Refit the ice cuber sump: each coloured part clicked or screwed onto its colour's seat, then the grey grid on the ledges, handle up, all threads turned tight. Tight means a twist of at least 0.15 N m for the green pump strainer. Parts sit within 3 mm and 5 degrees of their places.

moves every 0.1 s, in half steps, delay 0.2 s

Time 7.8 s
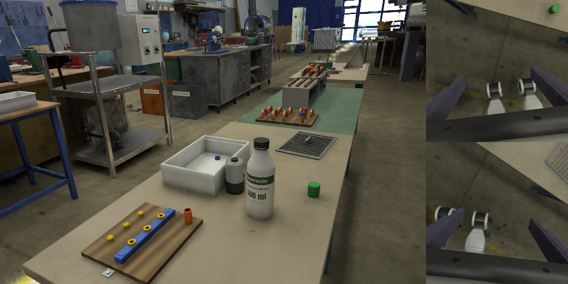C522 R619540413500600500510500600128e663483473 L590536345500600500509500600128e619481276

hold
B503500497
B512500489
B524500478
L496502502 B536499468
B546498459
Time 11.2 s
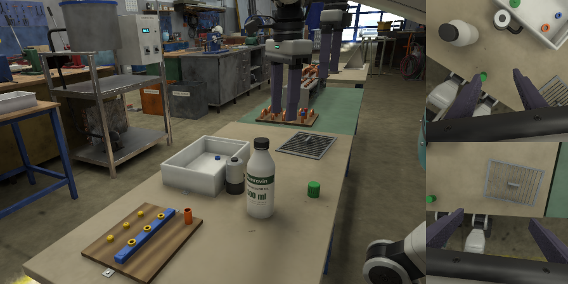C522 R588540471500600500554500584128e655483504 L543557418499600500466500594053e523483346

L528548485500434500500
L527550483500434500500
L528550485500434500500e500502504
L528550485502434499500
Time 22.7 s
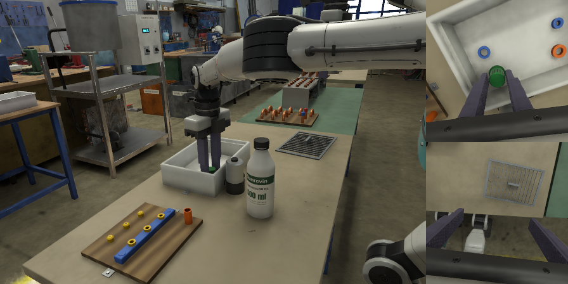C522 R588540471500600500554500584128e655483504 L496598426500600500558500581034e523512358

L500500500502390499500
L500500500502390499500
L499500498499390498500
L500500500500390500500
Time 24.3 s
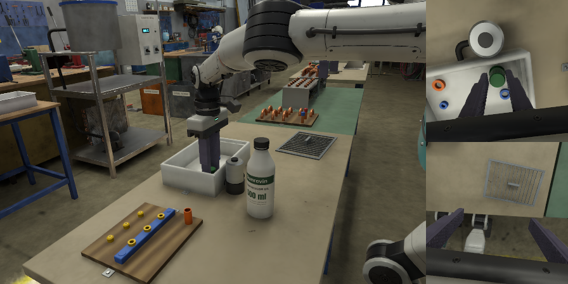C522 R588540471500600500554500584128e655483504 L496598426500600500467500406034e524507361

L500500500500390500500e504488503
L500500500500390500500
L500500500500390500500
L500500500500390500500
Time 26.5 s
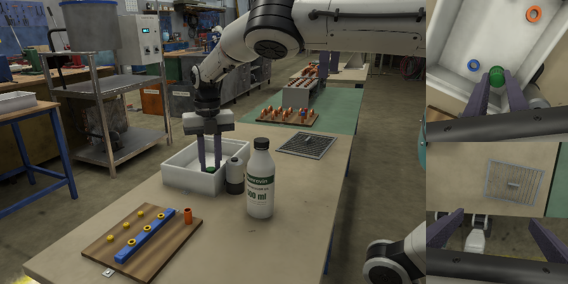C522 R588540471500600500554500584128e655483504 L496598426500600500599500511028e525503363

L500500500500608500500
L500500500500610500500
L500500500500610500500
L500500500500610500500
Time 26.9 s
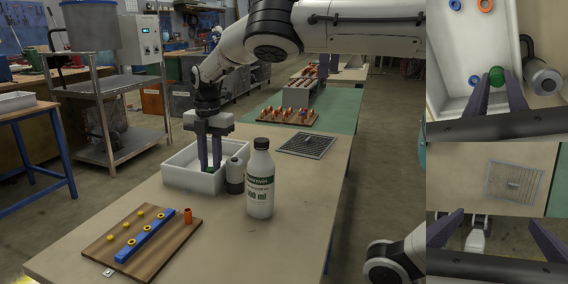C522 R588540471500600500554500584128e655483504 L496598426500600500576500435028e525505362

L500500500500610500500
L498500501500610500500
L498500501500610500500
L498500501500610500500
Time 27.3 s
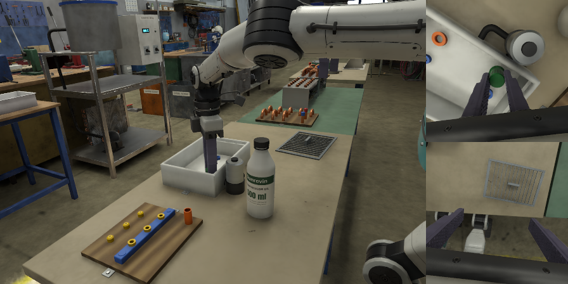C522 R588540471500600500554500584128e655483504 L496598426500600500513500401028e524506361

L498500501500610500500
L498500501500610500500e500502500
L498500501500610500500
L499500503501610502500
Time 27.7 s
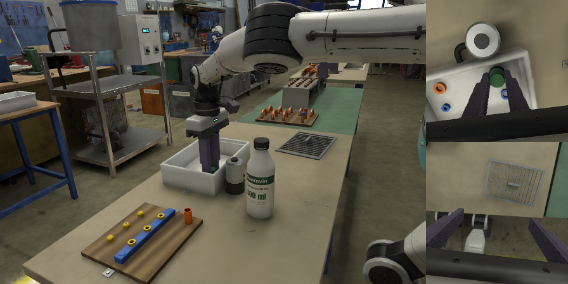C522 R588540471500600500554500584128e655483504 L496598426500600500428500431028e524508360

L499500503501610502500
L499500503500610500500
L499500503500610500500
L501500502501610502500
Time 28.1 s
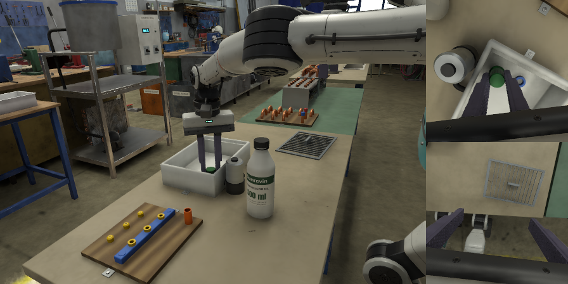C522 R588540471500600500554500584128e655483504 L496598426500600500400500507028e524510360

L501500502500610500500
L501500502500610500500
L501500502500610500500
L501500502500610500500
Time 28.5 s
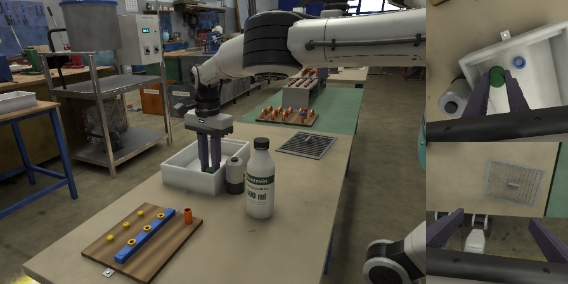C522 R588540471500600500554500584128e655483504 L496598426500600500438500578028e523511359

L501500502500610500500e501498497
L501500502500610500500
L501500502500610500500
L503500501500608500500
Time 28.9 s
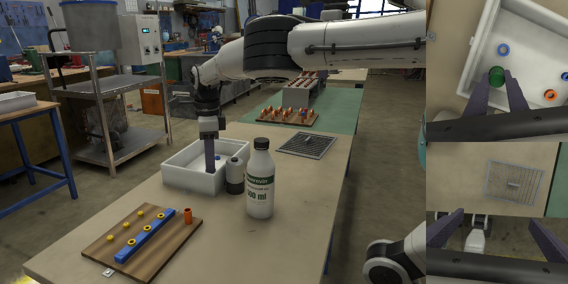C522 R588540471500600500554500584128e655483504 L496598426500600500506500600028e523512359

L502500499500594500500
L502500499500576500506
L500500500500544500500
hold
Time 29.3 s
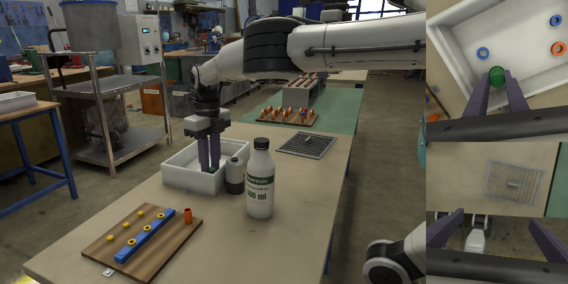C522 R588540471500600500554500584128e655483504 L496598426500600500574500567028e523513359

hold
L500500500
hold
L500500500500496500500
L499500498500470500500
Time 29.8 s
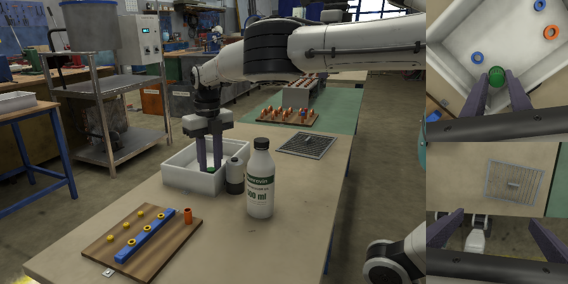C522 R588540471500600500554500584128e655483504 L496598426500600500586500551034e523513359

L499500498500440500500
L500500500500414500500
L501500502500398500500e502488504
L500500500500392500500
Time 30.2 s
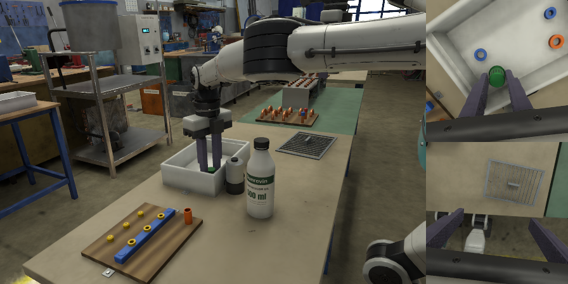C522 R588540471500600500554500584128e655483504 L496598426500600500572500570034e523513359

L500500500500390500500
L500500500502390499500
L500500500502390499500
L499500498500390500500
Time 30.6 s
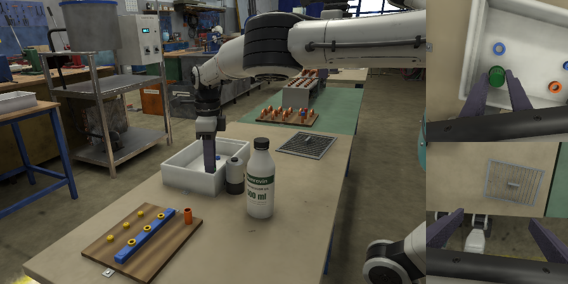C522 R588540471500600500554500584128e655484504 L496598426500600500490500600034e523511359

L500500500500390500500
L500500500500390500500
L500500500500390500500
L500500500500390500500
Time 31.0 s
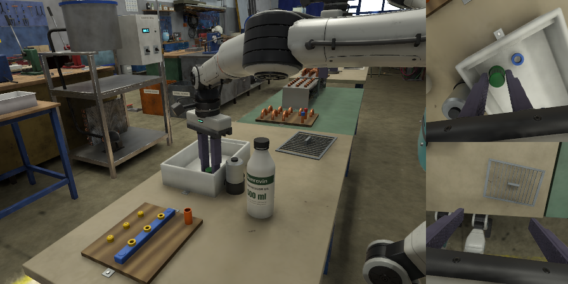C522 R588540471500600500554500584128e655484504 L496598426500600500420500560034e523510359

L500500500500390500500
L500500500500390500500
L500500500500390500500e500490504
L501500502500390500500
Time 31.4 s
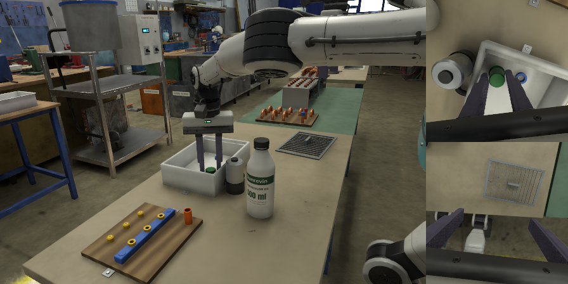C522 R588540471500600500554500584128e655484504 L496598426500600500402500481034e524510360

L501500502500390500500
L500500500500392500500
L499500498500392500500
L500500500500390500500
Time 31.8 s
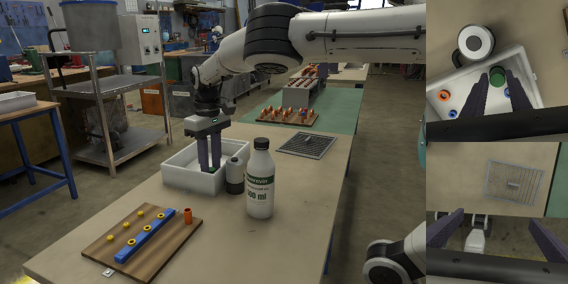C522 R588540471500600500554500584128e655483504 L496598426500600500448500414034e524508361

L500500500500390500500e503488505
L500500500500390500500
L500498500500390500500
L500500500500390500500
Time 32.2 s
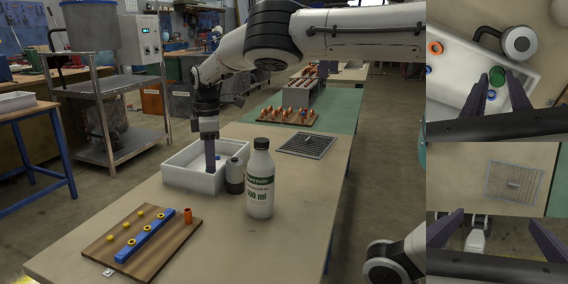C522 R588540471500600500554500584128e655484504 L496599426500600500528500404034e524506361

L500500500500390500500
L501500502500390500500
L500500500500392500500
L500500500500406500500
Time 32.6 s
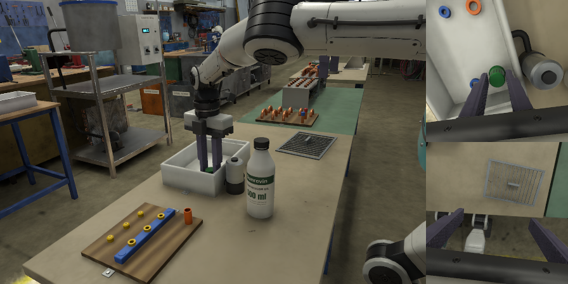C522 R588540471500600500554500584128e655484504 L496598426500600500585500447034e525505362

L502500499500426500500
L500500500500458500500
L500500500
hold
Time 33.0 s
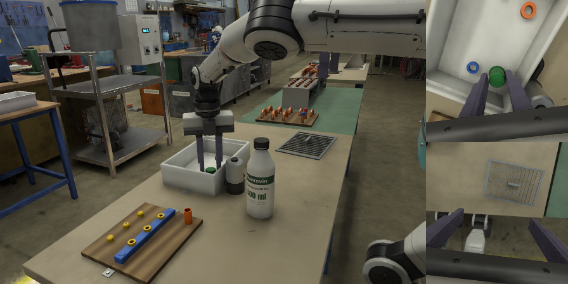C522 R588540471500600500554500584128e655484504 L496598426500600500599500514034e525503363

L500500500499500498491
hold
L500500500500500500500
hold
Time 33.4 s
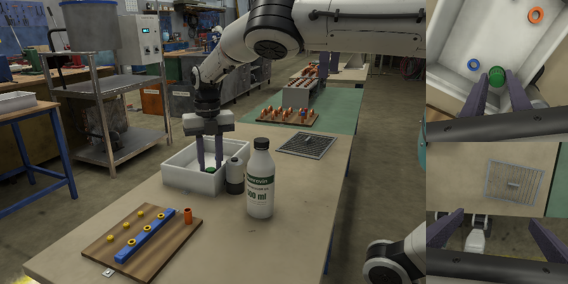C522 R588540471500600500554500584128e655484504 L496598426500600500598500521034e525503363

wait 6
L501500497
hold
hold
L502500499500530500500
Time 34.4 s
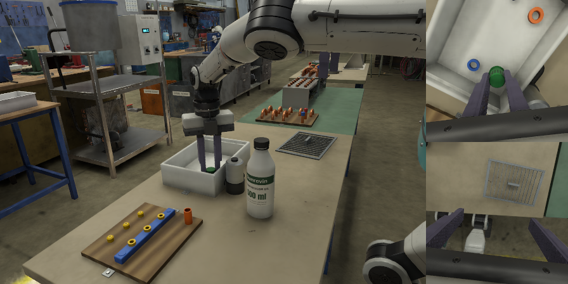C522 R588540471500600500554500584128e655484504 L496598426500600500598500521028e525503363

L502500499500564500500
L501500497500588500500
L501500497500602500500
L501500497500608500500
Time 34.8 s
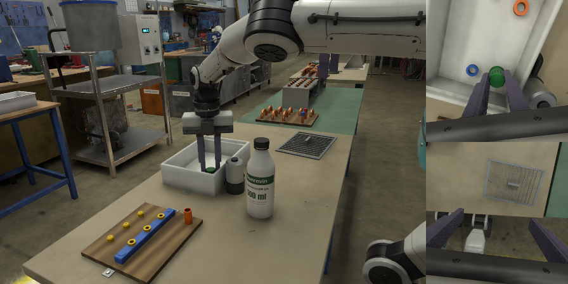C522 R588540471500600500554500584128e655484504 L496598426500600500598500480028e525504362

L501500497500610500500e499500498
L501500497500612500500
L499500498500612500500
L499500498500612500500
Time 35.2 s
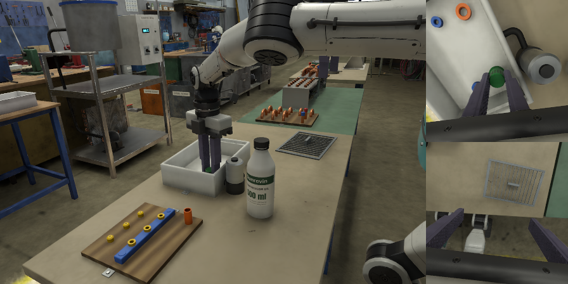C522 R588540471500600500554500584128e655483504 L496598426500600500561500421028e525505362

L499500498500610500500
L499500498500610500500
L500500500500610500500
L500500500500610500500
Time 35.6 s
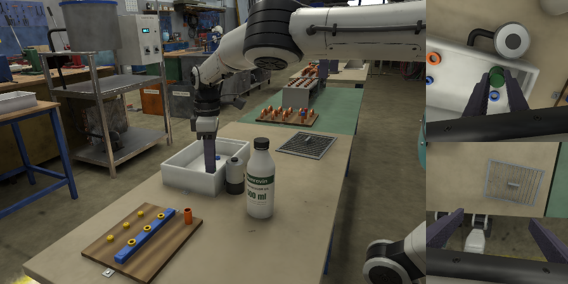C522 R588540471500600500554500584128e655483504 L496599426500600500471500404028e524507361

L500500500500610500500
L500500500500610500500
L500500500500610500500
L500500500500610500500
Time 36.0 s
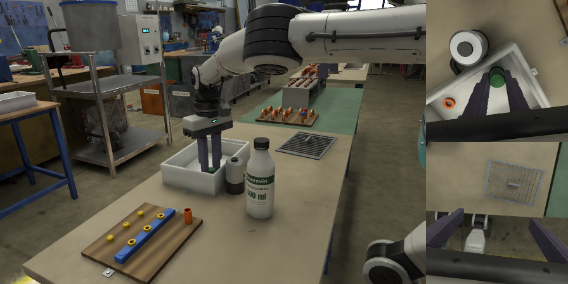C522 R588540471500600500554500584128e655483504 L496599426500600500415500447028e524509360

L501500502500610500500
L501500502500610500500
L501500502500610500500
L501500502500610500500
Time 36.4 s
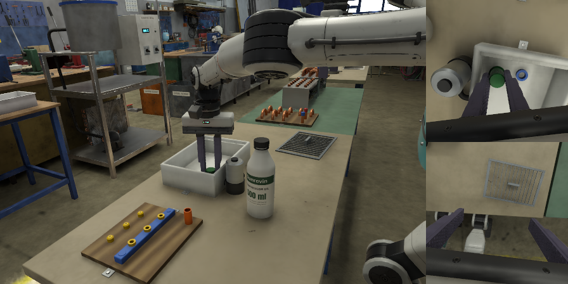C522 R588540471500600500554500584128e655483504 L496599426500600500404500527028e523510359

L503500501500610500500e499498503
L503500501500610500500
L503500501500610500500
L503500501500610500500
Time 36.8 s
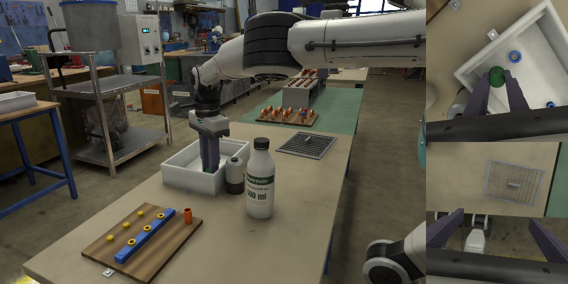C522 R588540471500600500554500584128e655484504 L496599426500600500465500594028e523511359

L503500501500610500500
L503500501500610500500
L502500499500608500500
L504500498500594500500
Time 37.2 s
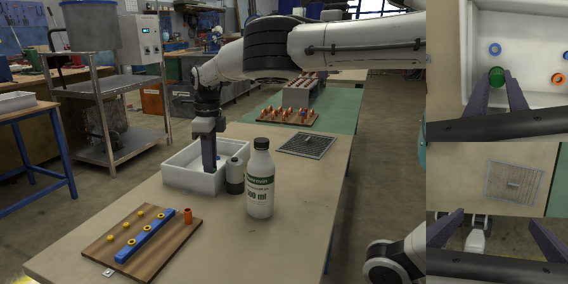C522 R588540471500600500554500584128e655483504 L496599426500600500536500593028e523512359

L504500498500574500500
L502500499500544500500
hold
hold
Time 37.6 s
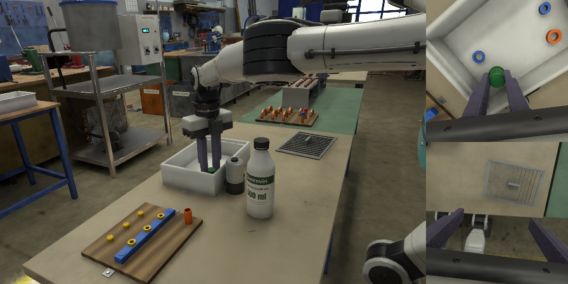C522 R588540471500600500554500584128e655483504 L496599426500600500585500552028e523513359

hold
L502500499500498500510
L502500499500498500506
hold
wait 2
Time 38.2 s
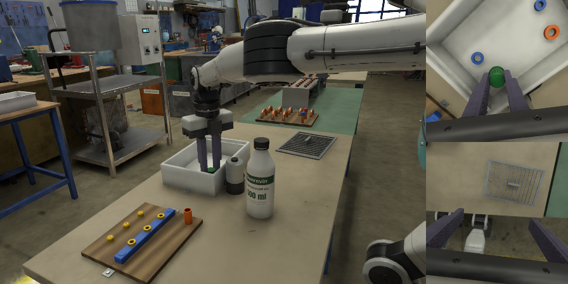C522 R588540471500600500554500584128e655483504 L496599426500600500586500551030e523513359

L499500498
hold
hold
L500500500500486500500
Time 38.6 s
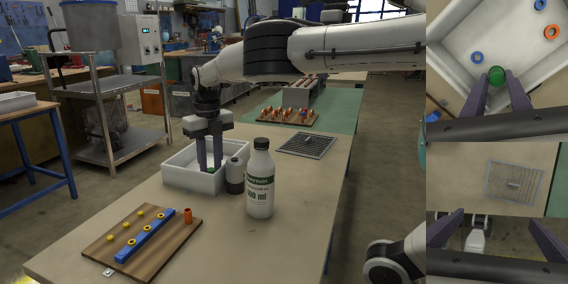C522 R588540471500600500554500584128e655483504 L496599426500600500586500552034e523513358

L500500500500460500500
L500500500500436500500
L500500500500416500500
L501500502500406500500e501490506
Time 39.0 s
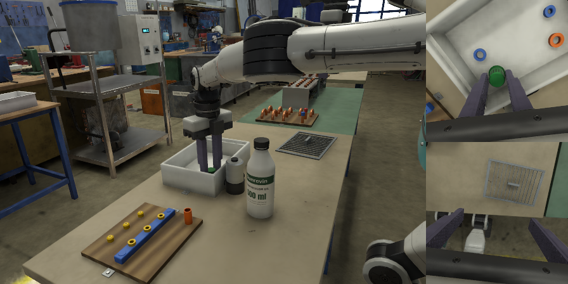C522 R588540471500600500554500584128e655483504 L496599426500600500568500573034e523513358

L501500502500402500500
L500498500500402500500
L499500498500402500500
L500500500500402500500
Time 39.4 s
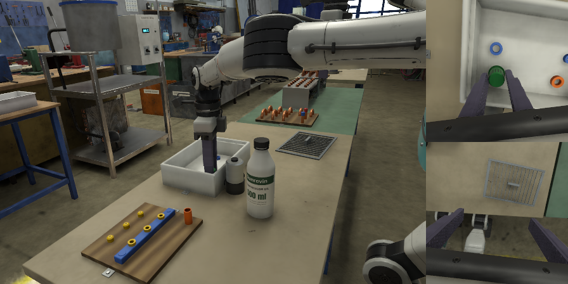C522 R588540471500600500554500584128e655484504 L496599426500600500503500600034e523511359

L500500500500404500500
L500500500500404500500
L500500500502402499500
L500500500500402500500
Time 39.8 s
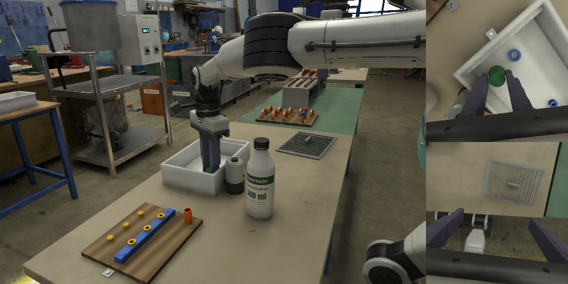C522 R588540471500600500554500584128e655484504 L496599426500600500442500582034e523511359

L499500498500402500500
L500500500500410500500
L500500500500424500500e502488504
L500500500500448500500
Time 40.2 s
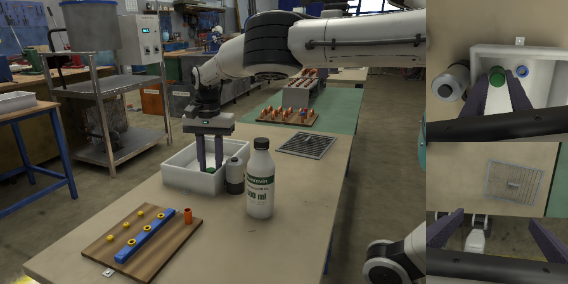C522 R588540471500600500554500584128e655484504 L496599426500600500402500522034e524511359

L498500501501476502500
hold
hold
L502500499500502500491
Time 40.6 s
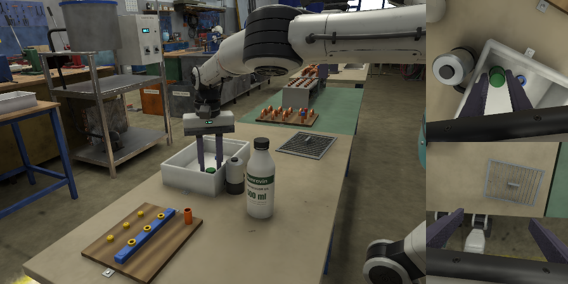C522 R588540471500600500554500584128e655483504 L496599426500600500401500490034e524509360

hold
hold
hold
hold
hold
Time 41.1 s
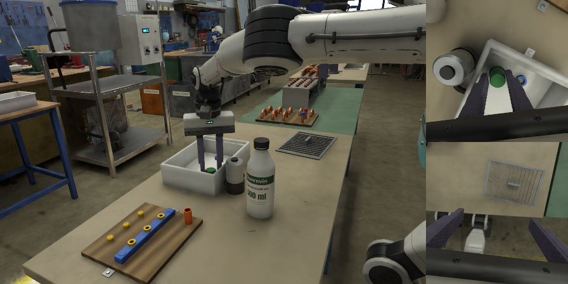C522 R588540471500600500554500584128e655483504 L496599426499600500400499491028e524509360

hold
hold
L500500500499528498500
L500500500499558498500
L500500500500582500500
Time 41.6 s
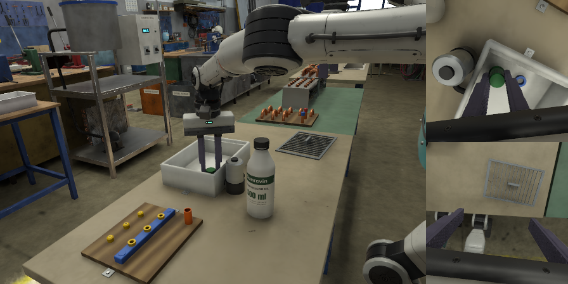C522 R588540471500600500554500584128e655483504 L496599426499600500400499493028e524509360

L502500499500598500500
L502500499500604500500
L503500501500604500500
L503500501500604500500
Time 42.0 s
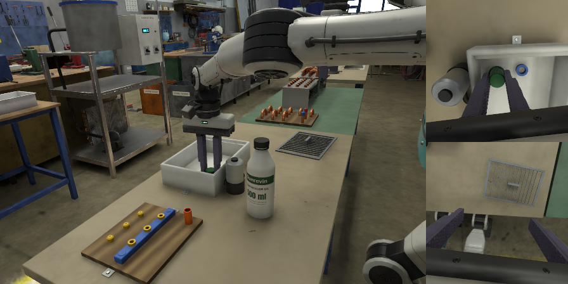C522 R588540471500600500554500584128e655483504 L496599426500600500416500555028e523511359

L503500501500602500500
L502500499500590500500
L502500499500570500500
L502500499498540501500
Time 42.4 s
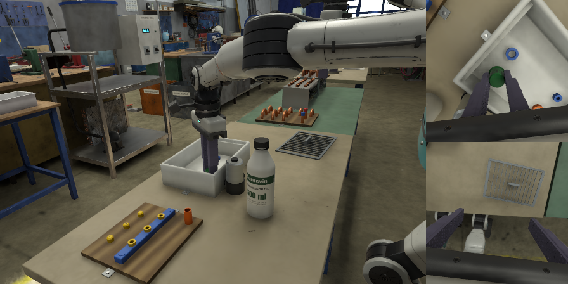C522 R588540471500600500554500584128e655483504 L496599426500600500470500595028e523512359

hold
L502500499500502500500
hold
hold
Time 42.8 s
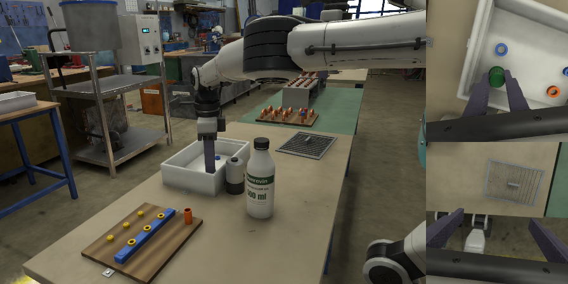C522 R588540471500600500554500584128e655483504 L496599426500600500503500600028e523512359

L502500499500520500500
L502500499500544500500
L502500499500562500500
L502500499500574500500
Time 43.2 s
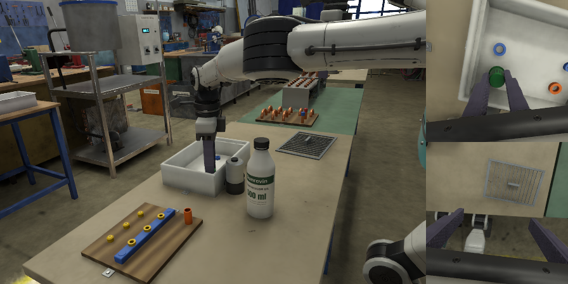C522 R588540471500600500554500584128e655483504 L496599426500600500520500598028e523512359

L502500499500580500500
L502500499500578500500
L502500499500568500500
L502500499500554500500
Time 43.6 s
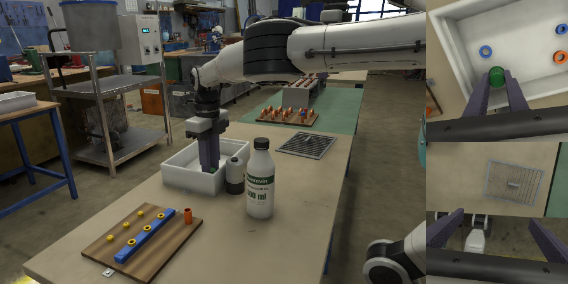C522 R588540471500600500554500584128e655483504 L496599426500600500570500572028e523513358

L502500499500530500500
L502500499500510500500
hold
hold
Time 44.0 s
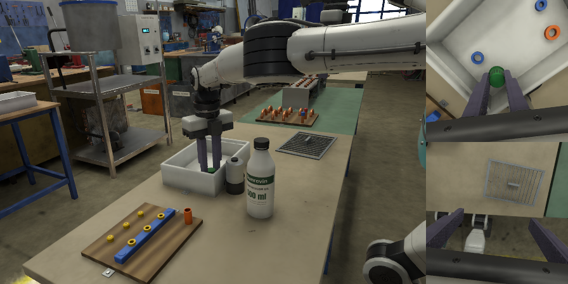C522 R588540471500600500554500584128e655483504 L496599426500600500586500551028e523514358

L502500499500498500506
hold
hold
hold
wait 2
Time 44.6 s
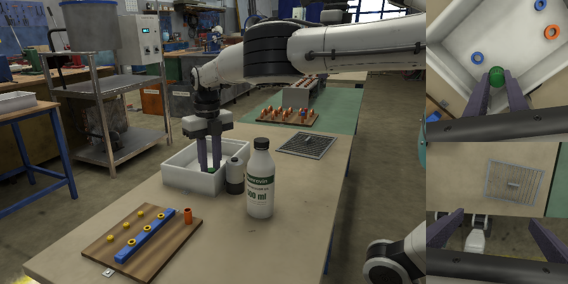C522 R588540471500600500554500584128e655483504 L496599426500600500586499551034e523514358

hold
hold
L500500500500484500500
L500500500500456500500
L500500500500428500500e500488504
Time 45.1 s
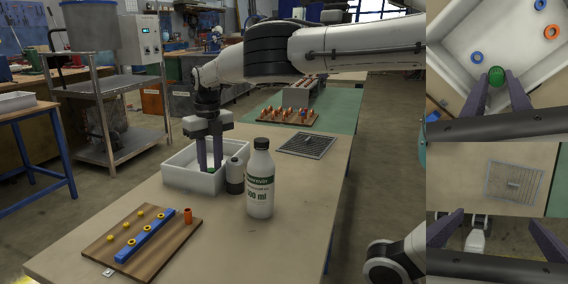C522 R588540471500600500554500584128e655483504 L496599426500600500585500553034e523514358

L500500500500406500500
L500498500500396500500
L500500500500392500500
L500500500500392500500
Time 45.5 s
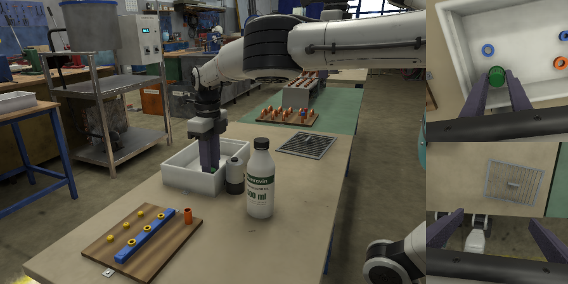C522 R588540471500600500554500584128e655483504 L496599426500600500541500591034e523512359

L500500500500392500500
L500500500500392500500
L500500500500390500500
L500500500502390499500
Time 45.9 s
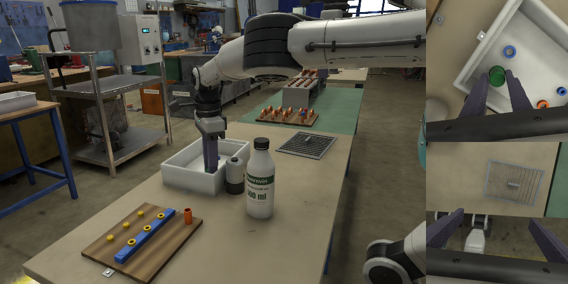C522 R588540471500600500554500584128e655483504 L496599426500600500462500592034e523511359

L500500500502392499500
L499500498500392500500
L500498500500392500500
L500498500500400500500e500488504
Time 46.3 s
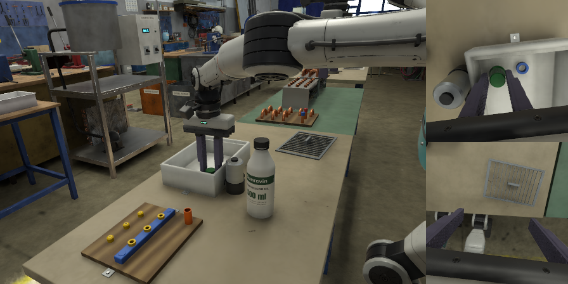C522 R588540471500600500554500584128e655483504 L496599426500600500403500525034e523511359

L498500501500416500500
L500500500500442500500
L500500500500474500500
L500500500500494500500
